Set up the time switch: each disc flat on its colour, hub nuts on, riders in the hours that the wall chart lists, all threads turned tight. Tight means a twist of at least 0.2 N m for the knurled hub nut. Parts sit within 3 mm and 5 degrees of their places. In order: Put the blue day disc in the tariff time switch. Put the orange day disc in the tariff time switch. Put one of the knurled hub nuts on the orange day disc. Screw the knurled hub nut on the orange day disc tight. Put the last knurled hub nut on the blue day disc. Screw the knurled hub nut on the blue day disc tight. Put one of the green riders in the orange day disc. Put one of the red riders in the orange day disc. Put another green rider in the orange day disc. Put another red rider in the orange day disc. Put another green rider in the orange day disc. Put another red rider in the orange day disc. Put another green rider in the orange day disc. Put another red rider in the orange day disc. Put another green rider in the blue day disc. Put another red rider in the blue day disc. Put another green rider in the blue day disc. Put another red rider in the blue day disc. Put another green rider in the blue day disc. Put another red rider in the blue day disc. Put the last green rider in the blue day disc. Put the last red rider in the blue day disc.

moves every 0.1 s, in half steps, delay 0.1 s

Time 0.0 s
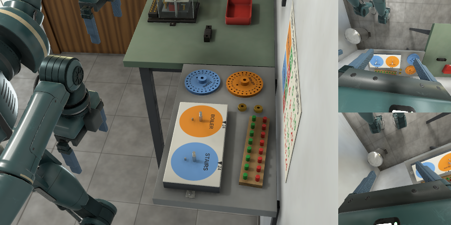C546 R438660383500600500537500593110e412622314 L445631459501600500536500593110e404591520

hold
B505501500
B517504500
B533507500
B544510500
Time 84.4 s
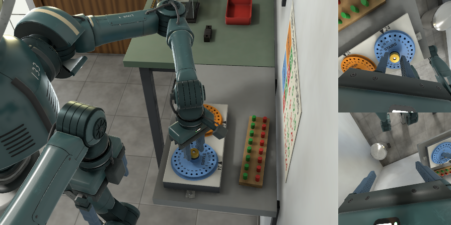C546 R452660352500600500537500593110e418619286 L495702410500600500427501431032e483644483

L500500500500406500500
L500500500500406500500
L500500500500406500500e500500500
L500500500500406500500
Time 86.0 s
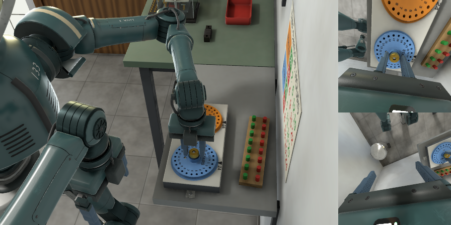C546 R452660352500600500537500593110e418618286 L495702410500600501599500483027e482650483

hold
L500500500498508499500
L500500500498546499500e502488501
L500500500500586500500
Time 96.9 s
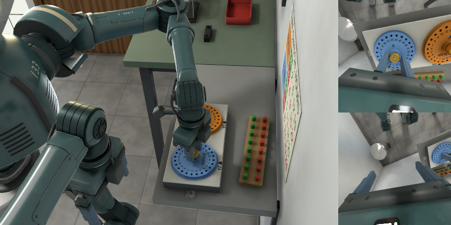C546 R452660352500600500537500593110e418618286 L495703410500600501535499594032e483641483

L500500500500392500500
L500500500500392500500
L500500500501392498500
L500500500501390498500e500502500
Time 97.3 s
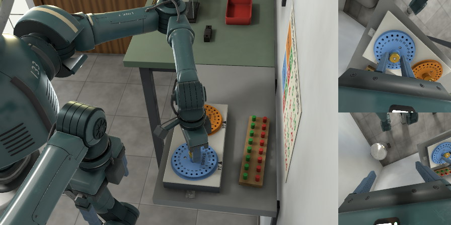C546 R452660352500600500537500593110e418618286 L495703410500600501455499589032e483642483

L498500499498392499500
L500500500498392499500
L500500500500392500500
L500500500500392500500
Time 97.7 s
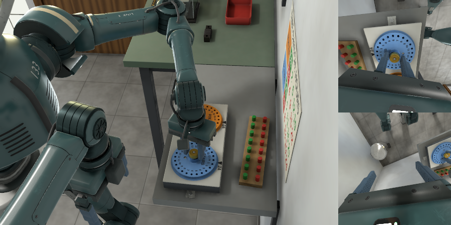C546 R452660352500600500537500593110e418618286 L495703410500600500404500527032e483643483

L500500500501392498500e501502496
L500500500500392500500
L500498500500392500500
L500500500500392500500
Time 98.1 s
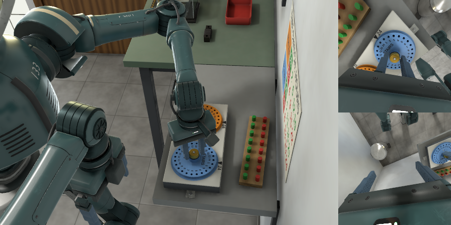C546 R452660352500600500537500593110e418618286 L495703410500600500414500448032e483645483

L500502500500392500500
L500500500500390500500e500500500
L500500500500392500500
L500500500500392500500
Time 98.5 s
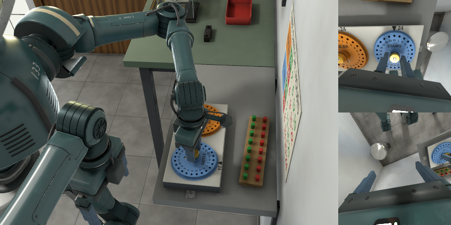C546 R452660352500600500537500593110e418618286 L495703410500600500470500405032e482645484

L500500500500390500500
L500500500502390501500
L500500500502392501500
L500500500501392498500
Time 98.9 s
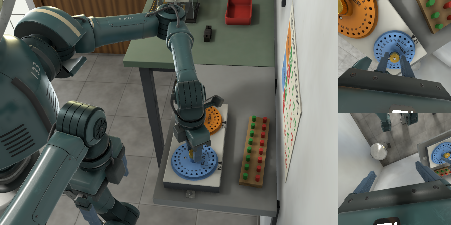C546 R452660352500600500537500593110e418618286 L495703410500600500550500413032e482647483

L500500500501392498500
L500500500500400500500e500502500
L501500498500438500500
L500500500500478500500
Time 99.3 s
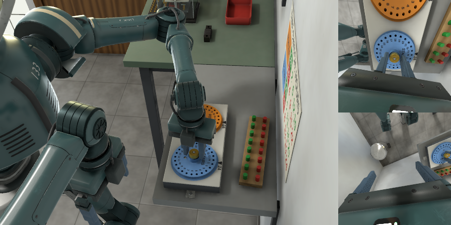C546 R452660352500600500537500593110e418619286 L495703410500600500597500475032e482649483

hold
L500500500500502500480
L500500500500502500500
hold
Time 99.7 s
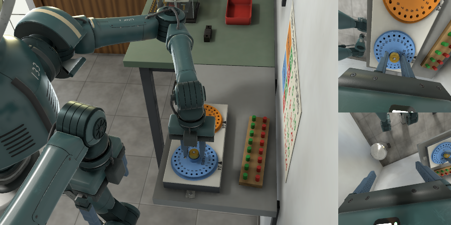C546 R452660352500600500537500593110e418619286 L495703410500600500599500484028e482649483

hold
hold
hold
L500500500500546500500
L500500500500592500500
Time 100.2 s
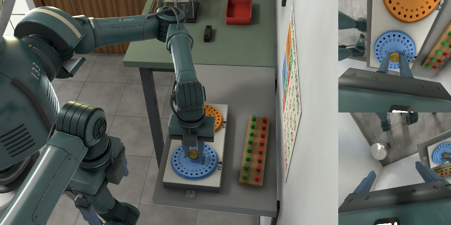C546 R452660352500600500537500593110e418619286 L495703410500600500599500484026e482649483

L500500500500606500500
L500500500500608500500
L500500500500608500500
L500500500499608502500
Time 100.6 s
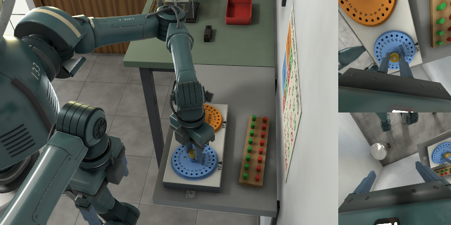C546 R452660352500600500537500593110e418619286 L495703410500600500562500422026e482648483

L500500500499608502500e503486499
L500500500500608500500
L500500500500608500500
L500500500500610500500
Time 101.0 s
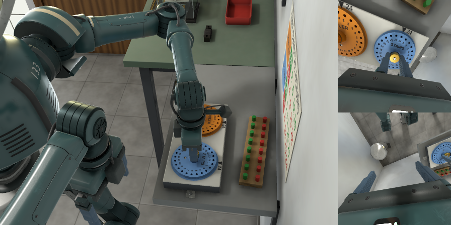C546 R452660352500600500537500593110e418618286 L495703410500600500485500401026e482646483

L500500500500608500500
L500500500500608500500
L500500500500608500500
L500500500500608500500e503486499
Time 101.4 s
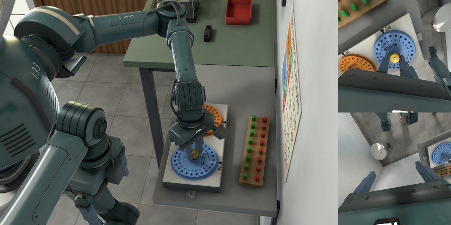C546 R452660352500600500537500593110e418618286 L495703410500600500417500444026e483645483

L500500500500608500500
L500500500500610500500
L500500500499610502500
L500500500501608503500
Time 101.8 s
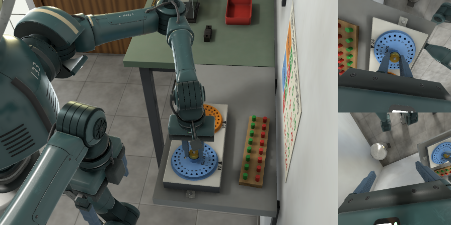C546 R452660352500600500537500593110e418618286 L495703410501600500406501533026e483642483

L500500500502608501500
L500500500500608500500
L500500500499608502500
L500500500500610500500e502486501
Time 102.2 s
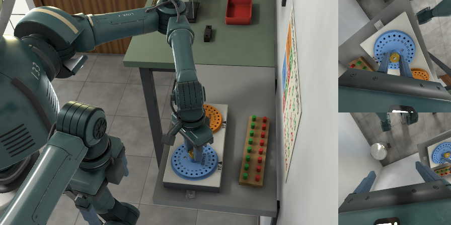C546 R452660352500600500537500593110e418618286 L495703410500600500459500591026e483642483

L500500500500608500500
L500500500500608500500
L500500500500610500500
L500500500500610500500
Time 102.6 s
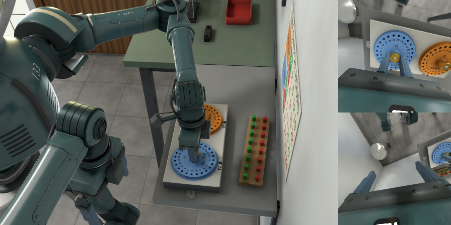C546 R452660352500600500537500593110e418619286 L495703410501600500530500596026e483640483

L500500500502608501500
L500502500502600501510
L500500500500562500507
L500500500500522500500
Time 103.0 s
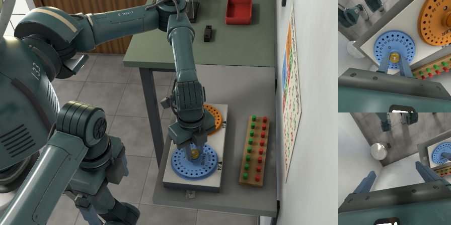C546 R452660352500600500537500593110e418619286 L495703410500600500592499540035e484640483

hold
L500500500500492500500
L500500500500458500500
L499500502500424500500e499498502
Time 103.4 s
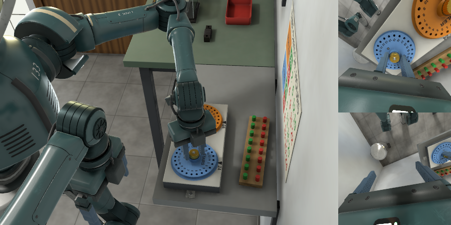C546 R452660352500600500537500593110e418619286 L495703410500600500593499538033e484640483

L500500500500408500500
L500500500500404500500
L500500500500404500500
L500500500500404500500
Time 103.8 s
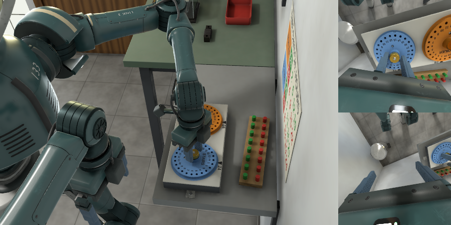C546 R452660352500600500537500593110e418619286 L495703410500600500543500590033e483640483

L500500500500404500500
L500500500501404498500
L500500500501404498500e500500500
L500500500500404500500
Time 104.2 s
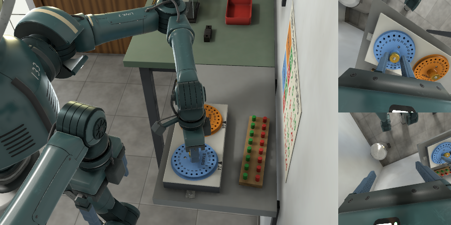C546 R452660352500600500537500593110e418618286 L495703410500600501472500596033e483641483

L500500500500404500500
L500500500500404500500
L500500500500404500500
L500500500501404498500
